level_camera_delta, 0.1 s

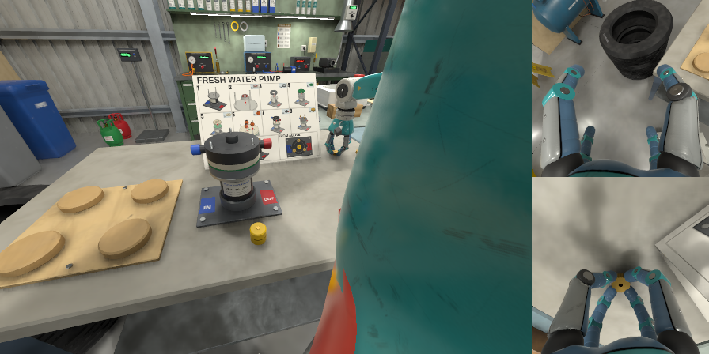R 268 307 612, 1 100 0, -28 1 96, 19, tips 0 -16 122, 17 0 122, 0 16 122, -16 0 122. L -483 39 -156, -63 71 33, 15 -30 94, 122, tips 0 68 123, 68 0 123, 0 -67 124, -68 0 123. Base. Head -58 35. Camera 323, 0 57 82, 100 0 0

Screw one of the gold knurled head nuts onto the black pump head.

R500496500500500500485t500507497i488500495m500488494r512500495 L500500500500500500501t500500500i500500500m500501500r501500500 E501500
